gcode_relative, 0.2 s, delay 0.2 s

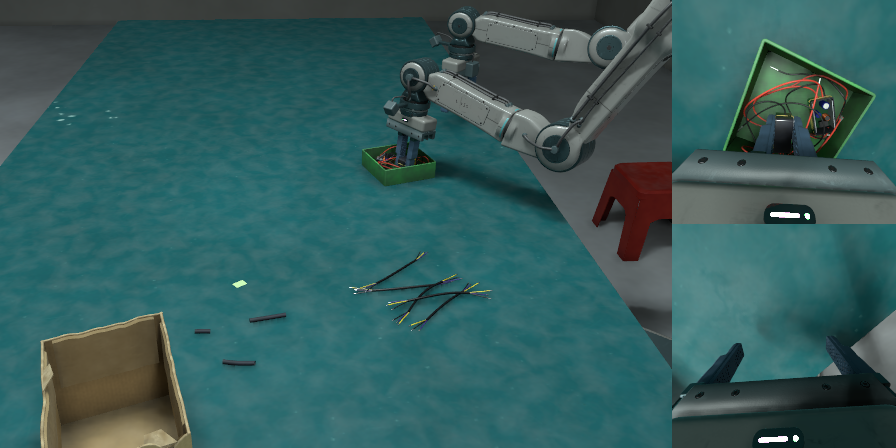R 699 5 67, 0 0 -100, 0 -100 0, 110. L 626 336 24, 5 11 -99, 99 -14 3, 21. Camera -339 1727 773, 57 -67 -48, -76 -65 1

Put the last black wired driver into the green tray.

T2 G91 G1 X0.0 Y0.0 Z0.0 A0.0 B0.0 C0.0 S35.7
